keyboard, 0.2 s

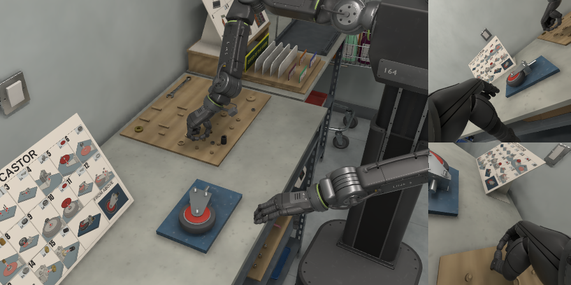R -49 871 1149, 0 100 1, -95 0 -31, 0, tips 15 31 89, 16 44 91, 5 36 59, -8 34 52, -18 33 47. L 152 822 761, -29 96 3, 95 29 -11, 81, tips 13 10 103, 18 -89 104, 3 -90 105, -11 -90 102, -24 -88 86. Base. Camera 938, 0 61 79, 100 0 0

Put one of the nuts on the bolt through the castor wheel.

R> f3 w26 e1 thumb 0 2 0 index 0 -2 0
